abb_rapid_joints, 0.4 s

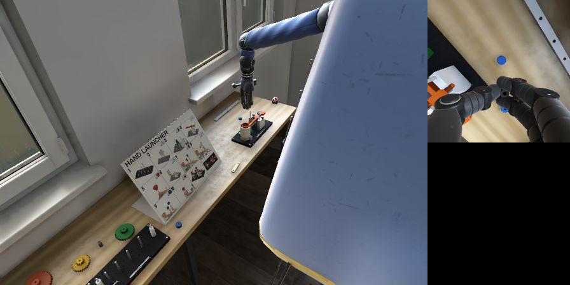R joints 60 62 -80 63 -68 -5 131, 730 -749 848, 1 -1 -100, 75 -67 1, 0, tips 0 -8 174, 15 6 176, -15 6 177. Torso joints 910. Base. Camera 8 454 1701, 50 -61 -62, -81 -59 -8
MoveAbsJ [59.7,62.3,-80.1,63.1,-67.6,-5.2,130.5], vmax, fine, tool0;
g_MoveTo 0.0;
Set_thumb [0.0,-8.0,174.4];
Set_index [15.2,5.8,176.3];
Set_middle [-15.2,6.0,176.6];
Set_torso [910.0];
Set_base [0.0,0.0,0.0];

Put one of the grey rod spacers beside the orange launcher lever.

MoveAbsJ [61.0,68.5,-78.1,79.6,-74.2,-6.5,132.2], vmax, fine, tool0;
Set_thumb [0.0,-5.4,173.3];
Set_index [15.2,4.2,175.7];
Set_middle [-15.2,4.6,176.0];
